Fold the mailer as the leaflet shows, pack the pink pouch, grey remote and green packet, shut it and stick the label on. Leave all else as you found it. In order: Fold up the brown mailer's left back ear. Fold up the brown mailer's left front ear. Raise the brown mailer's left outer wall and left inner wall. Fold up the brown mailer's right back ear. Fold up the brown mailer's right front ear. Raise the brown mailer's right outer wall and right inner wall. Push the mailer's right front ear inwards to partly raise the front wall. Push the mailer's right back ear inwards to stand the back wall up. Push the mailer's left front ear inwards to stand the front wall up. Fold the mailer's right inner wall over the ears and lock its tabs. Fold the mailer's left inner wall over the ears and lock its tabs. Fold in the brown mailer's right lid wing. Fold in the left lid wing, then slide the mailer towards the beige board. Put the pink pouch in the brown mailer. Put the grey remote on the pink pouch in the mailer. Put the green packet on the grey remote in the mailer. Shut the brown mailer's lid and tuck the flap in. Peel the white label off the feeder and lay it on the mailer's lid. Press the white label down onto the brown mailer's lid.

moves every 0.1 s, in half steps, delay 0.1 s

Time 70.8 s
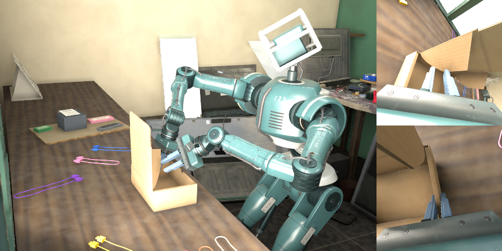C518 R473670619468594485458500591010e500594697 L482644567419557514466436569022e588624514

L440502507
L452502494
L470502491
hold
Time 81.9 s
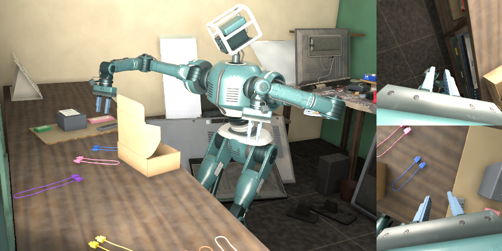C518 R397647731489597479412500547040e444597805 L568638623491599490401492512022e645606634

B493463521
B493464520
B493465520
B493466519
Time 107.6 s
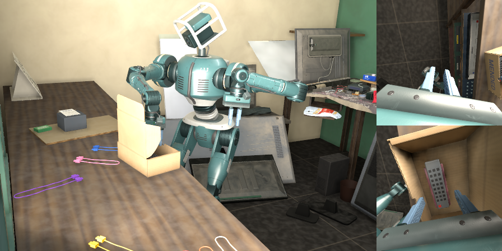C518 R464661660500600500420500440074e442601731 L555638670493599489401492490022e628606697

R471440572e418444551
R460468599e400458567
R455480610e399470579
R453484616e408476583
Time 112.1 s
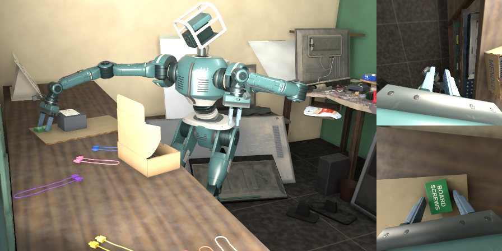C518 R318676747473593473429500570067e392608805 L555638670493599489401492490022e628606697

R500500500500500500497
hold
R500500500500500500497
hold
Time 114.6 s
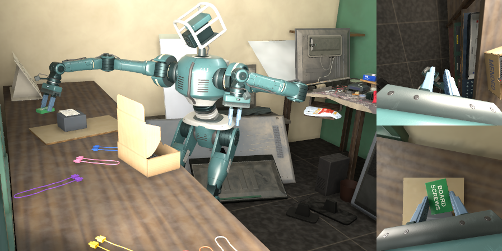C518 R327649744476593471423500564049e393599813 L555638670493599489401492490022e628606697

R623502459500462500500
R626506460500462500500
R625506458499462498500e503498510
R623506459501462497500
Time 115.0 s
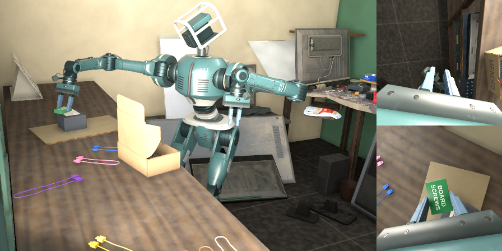C518 R352648735484593466409499541049e394601820 L555638670493599489401492490022e628606697

R623504459499462498500
R626506460499462498500
R623506459502462499500
R623504459502462499500
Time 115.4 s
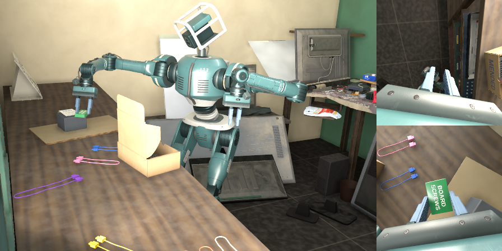C518 R378649725494593462401500514049e394600819 L555638670493599489401492490022e628606697

R622504462499462498500e495484462
R622504462499464498500e496482450
R622504462500464500500e497482440
R622504462500462500500e500484432
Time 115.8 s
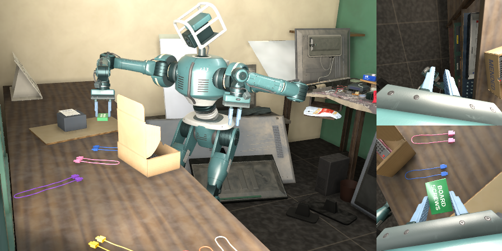C518 R404649716505593463401500487049e393597810 L555638670493599489401492490022e628605697

R619502464499462498500e504482427
R619502464501462497500
R620504461502464499500
R619504459500464500500
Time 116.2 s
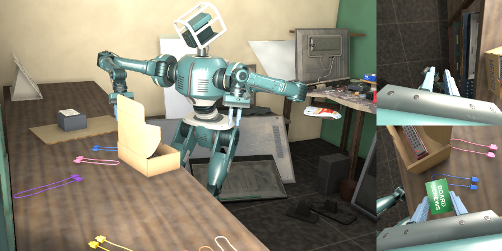C518 R431650707515593466408500460049e393593794 L555638670493599489401492490022e628606697

R610502448500470500500e530486400
R600500433499478498500e543486393
R587500417
R575500403
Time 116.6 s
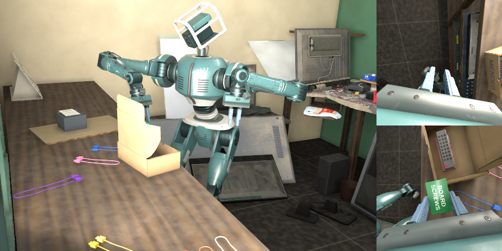C518 R455651695522593470420500440049e400591772 L555638670493599489401492490022e628606697

R555502391
R537506383
R514510377e573520420
R499510383498500501500e572522432
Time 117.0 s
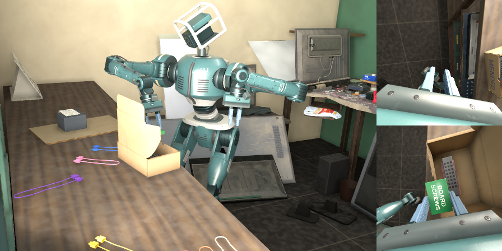C518 R467651672523593471420501439049e414593751 L555638670493599489401492490022e628606697

R492506425e546516459
hold
R492500498
hold
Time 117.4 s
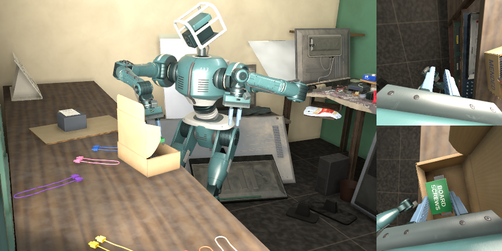C518 R467653657523593471421500439049e424596741 L555638669493599489401492490022e628605697

hold
hold
R497498499
hold
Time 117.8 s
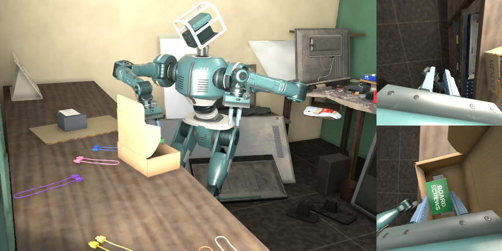C518 R467653657523593470420500439049e424596741 L555638670493599489401492490022e628605697

hold
hold
R500530500
R499560498
R500572500
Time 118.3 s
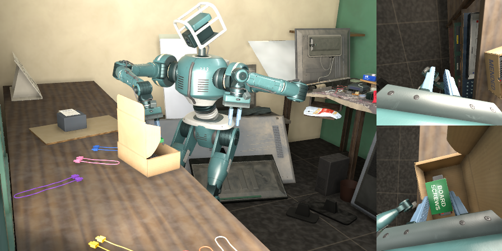C518 R466655656522593470420500439049e424597741 L555638670493599489401492490022e628605697

R500560500499500498500
R500548500
R499536498e505510497
R500520500e504502495
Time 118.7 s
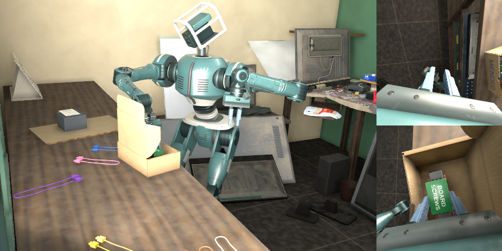C518 R466669656523593470420500439049e424605740 L555638670493599489401492490022e628605697

hold
hold
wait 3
R501500502
R503500501
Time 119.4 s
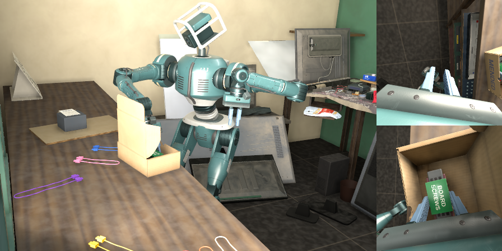C518 R466671656523593470420500439049e424605740 L555638670493599489401492490022e628606697

hold
hold
hold
R500500500500500500514
hold
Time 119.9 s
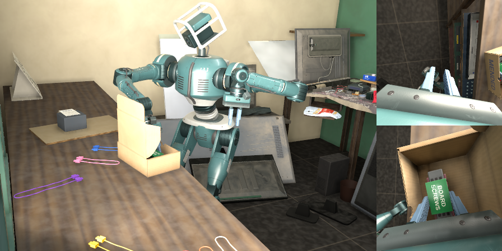C518 R467671657523593470420500439049e424605740 L555638670493599489401492490022e628606697

hold
hold
hold
hold
R500478500
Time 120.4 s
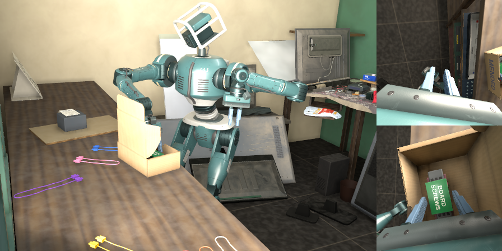C518 R467671657523593470420500439063e424605740 L555638670493599489401492490022e628606697

R498440501
R500414516
R503414544
R502436576501500502500e455446547
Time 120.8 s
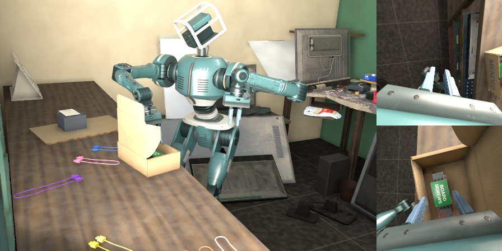C518 R467658659523593470420500439063e423600741 L555638670493599489401492490022e628606697

R498464603e443454562
R483486616e434474576
R458496613e430488590
R439500607e433496599
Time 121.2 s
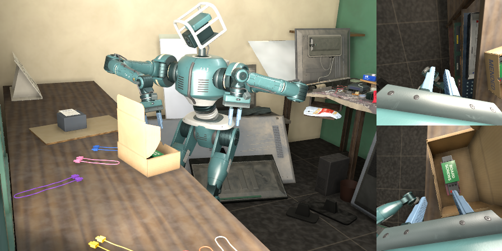C518 R465650680522593469420499439063e411591754 L555638670493599489401492490022e628606697

R431500605e438506608
R444502582e455508590
R472504540
hold
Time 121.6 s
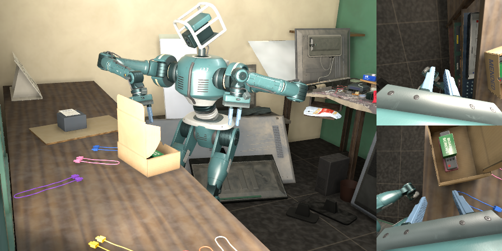C518 R453650699523592469420499440063e398591776 L555638670493599489401492490022e628606697

hold
R500500500
R494502497505512493460 L474488498498498505540
R485504490515532481460 L427468496497492515540
